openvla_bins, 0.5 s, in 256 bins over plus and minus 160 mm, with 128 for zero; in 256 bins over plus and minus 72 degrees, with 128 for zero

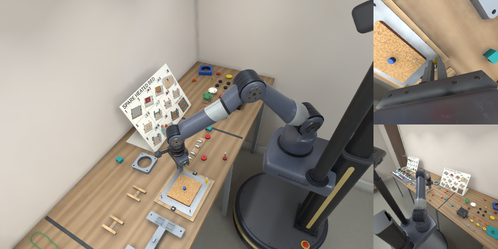R -32 202 1082, 6 71 70, -54 -56 62, 10. Base. Camera 1753, -6 -72 -70

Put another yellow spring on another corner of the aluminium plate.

127 127 127 128 128 128 49 128 128 128
